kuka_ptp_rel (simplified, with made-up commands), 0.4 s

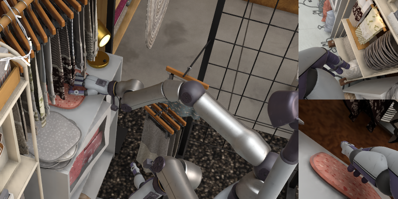R joints -2 70 66 -28 -25 1, 832 -132 1, 56 22 -80, 75 28 60, 0, tips 71 105 88, 27 98 126, 6 103 133, -16 96 127. L joints -30 -13 129 125 -61 -3, 336 209 256, 77 -30 -56, 11 -81 58, 106, tips 17 12 136, 28 -115 137, 5 -116 138, -18 -116 134. Camera -78 858 1547, 33 -57 -75, -80 -60 10

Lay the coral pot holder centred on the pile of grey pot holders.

R: PTP_REL {A1 0.33, A2 1.14, A3 -0.62, A4 -0.16, A5 -0.56, A6 -0.08}
